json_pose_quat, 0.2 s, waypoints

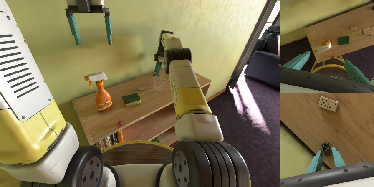R 850 -155 33, 13 13 -98, -99 -6 -14, 31. L 487 160 365, 0 0 -100, 0 -100 0, 110. Camera -48 -2 516, 79 -2 -61, -3 -100 0
{"right": {"position": [0.850, -0.155, 0.033], "rotation": [0.092, -0.728, 0.680, -0.003], "gripper": 0.031}, "left": {"position": [0.487, 0.160, 0.365], "rotation": [0.000, 1.000, 0.000, -0.001], "gripper": 0.110}}

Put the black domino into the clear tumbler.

{"right": {"position": [0.853, -0.154, 0.019], "rotation": [0.094, -0.731, 0.676, -0.005], "gripper": 0.000}, "left": {"position": [0.487, 0.160, 0.364]}}
